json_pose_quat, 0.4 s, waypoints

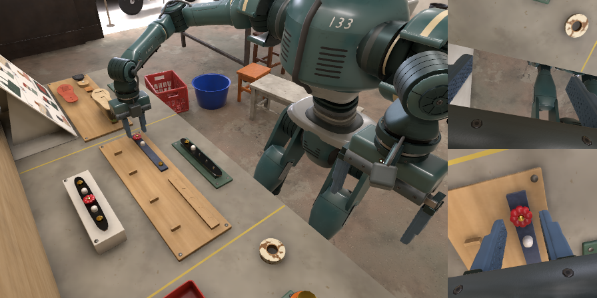R 434 -377 50, -1 -1 -100, -100 1 1, 39. L 329 314 253, 0 0 -100, 0 -100 0, 110. Base. Camera 692 412 617, -47 -61 -64, -79 61 0
{"right": {"position": [0.434, -0.377, 0.050], "rotation": [0.005, 0.704, -0.710, 0.001], "gripper": 0.039}, "left": {"position": [0.329, 0.314, 0.253], "rotation": [0.000, 1.000, 0.001, 0.000], "gripper": 0.110}, "base": [0.000, 0.000, 0.000]}

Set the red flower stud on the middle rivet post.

{"right": {"position": [0.436, -0.378, 0.034], "rotation": [0.005, 0.703, -0.711, 0.001], "gripper": 0.036}}
